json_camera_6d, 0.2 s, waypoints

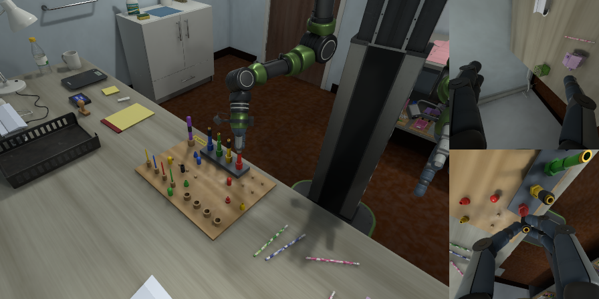R 52 -7 999, 4 72 69, 8 -69 72, 5, tips 0 -12 145, 12 10 146, -12 11 147. L 369 51 505, -51 84 -19, 31 39 87, 126, tips 0 75 145, 12 -74 147, -12 -74 147. Base. Camera 775, -1 -76 -65
{"right": {"position": [0.052, -0.007, 0.999], "rotation": [-0.996, -0.031, 0.084, 0.082, -0.689, 0.720], "gripper": 0.005, "thumb": [0.000, -0.012, 0.145], "index": [0.012, 0.010, 0.146], "middle": [-0.012, 0.011, 0.147]}, "left": {"position": [0.369, 0.051, 0.505], "rotation": [-0.798, -0.386, 0.462, 0.314, 0.387, 0.867], "gripper": 0.126, "thumb": [0.000, 0.075, 0.145], "index": [0.012, -0.074, 0.147], "middle": [-0.012, -0.074, 0.147]}, "base": [0.000, 0.000, 0.000]}

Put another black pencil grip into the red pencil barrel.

{"right": {"position": [0.052, -0.004, 1.003], "rotation": [-0.996, -0.031, 0.084, 0.082, -0.688, 0.721], "gripper": 0.000, "thumb": [0.000, -0.005, 0.143], "index": [0.012, 0.006, 0.144], "middle": [-0.012, 0.005, 0.144]}, "left": {"position": [0.369, 0.051, 0.505], "rotation": [-0.798, -0.386, 0.462, 0.315, 0.387, 0.867], "gripper": 0.126, "thumb": [0.000, 0.075, 0.145], "index": [0.012, -0.074, 0.147], "middle": [-0.012, -0.074, 0.147]}, "base": [0.000, 0.000, 0.000]}
